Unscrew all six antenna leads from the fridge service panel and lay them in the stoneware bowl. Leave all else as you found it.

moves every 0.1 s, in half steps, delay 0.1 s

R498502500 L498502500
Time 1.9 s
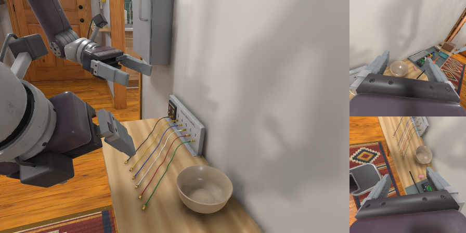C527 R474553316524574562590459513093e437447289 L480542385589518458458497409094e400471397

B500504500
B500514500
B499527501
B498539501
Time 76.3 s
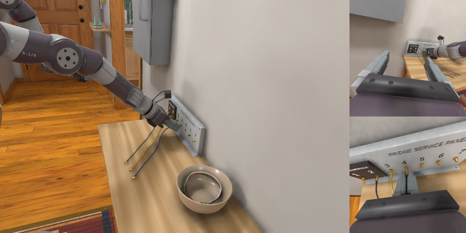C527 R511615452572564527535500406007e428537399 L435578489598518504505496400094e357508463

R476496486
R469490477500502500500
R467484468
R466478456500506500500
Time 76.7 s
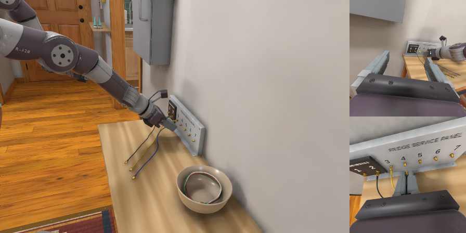C527 R507614449572564527535501406007e425535397 L435578489598518504505496400094e357508463

R466470444500510500500
R470464434500514502500
R475458425498518502500
R481452418498524502500
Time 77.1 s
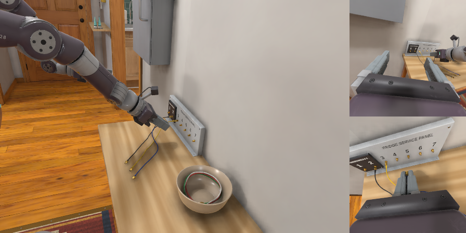C527 R499607439574564523529501404007e419525390 L435578489598518504505496400094e357508463

R486446413500528500500
R490440409500530500500
R494436410498530502500
R496432412498530502500
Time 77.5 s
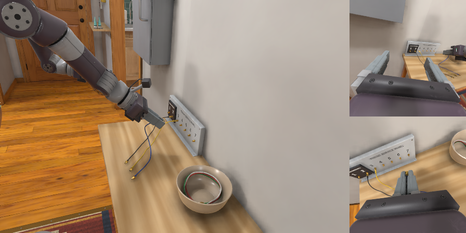C527 R495595421577563510511502401007e413512382 L435578489598518504504496400094e357508463

R495426416498530502500
R490422423498528500500
R487420429498526500500
R486416433500528502500
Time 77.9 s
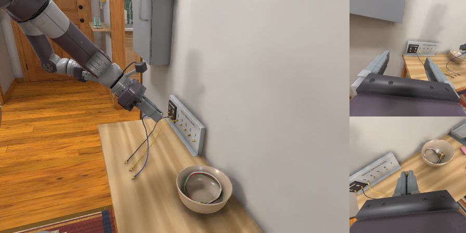C527 R493579403577564494491501400007e407499374 L435578489598518504505496400094e357508463

R488412435500528502500
R496412439498526502500
R505414442498524500500
R515418444500518500500
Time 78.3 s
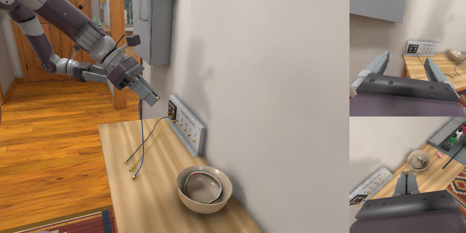C527 R491560390574564479472501404007e401487367 L435578489598518504505496400094e357508463

R525420443500514500500
R540426442500512500500
R552436443498510500500
R562448443498506500500
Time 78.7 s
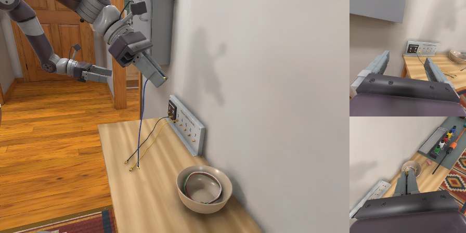C527 R496543378571565471462501408007e400482363 L435578489598518504505496400094e357508463

R572460445500504498500
R578472446
R579480448
R578488454
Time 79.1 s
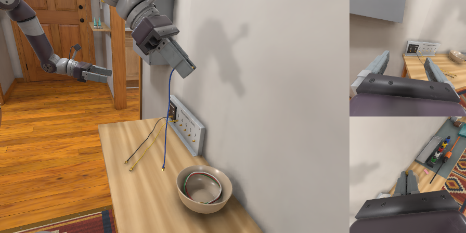C527 R511534366569565469458501409007e408482361 L435578489598518504505496400094e357508463

R572494457
R563500463
R553502470
R540504478
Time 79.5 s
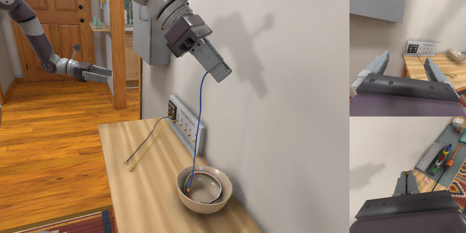C527 R527532356569565469458501409007e420486360 L435578489598518504505496400094e357508463

R529504484
R520504489
R513502494
R507502497
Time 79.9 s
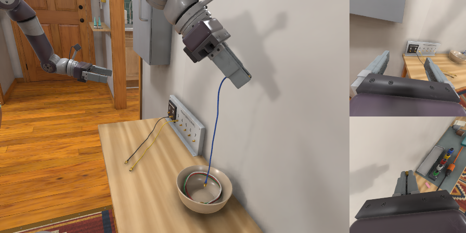C527 R534533352570565469459501409007e426489359 L435578489598518504505496400094e357508463

hold
hold
hold
hold
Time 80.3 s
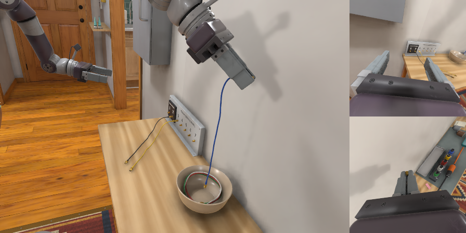C527 R535533352570564469459501409007e427490359 L435578489598518504505496400094e357508463

hold
R496502499
hold
hold
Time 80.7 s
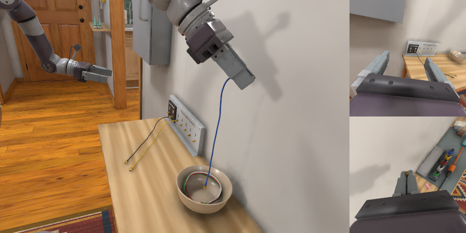C527 R535533352570564469459501409007e427490359 L435578489598518504505496400094e357508463

hold
hold
hold
hold
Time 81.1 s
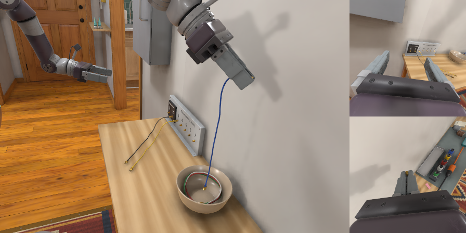C527 R535533352570564469459501409007e427490359 L435578489598518504505496400094e357508463

hold
hold
hold
R494520499
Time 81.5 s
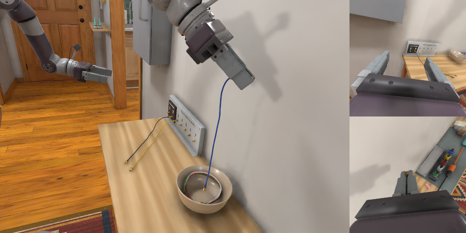C527 R535533352570564469459501409007e427490359 L435578489598518504505496400094e357508463

R490540496
R495556491
R503566484
R522568479
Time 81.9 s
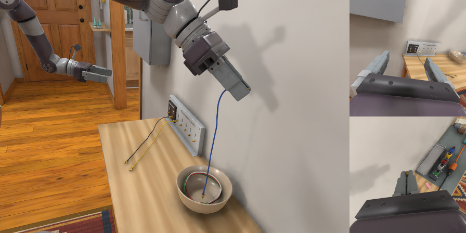C527 R534540351570564469459501409007e427491359 L435578489598518504505496400094e357508463

R540560478
R551554482
R554552492
R542552517
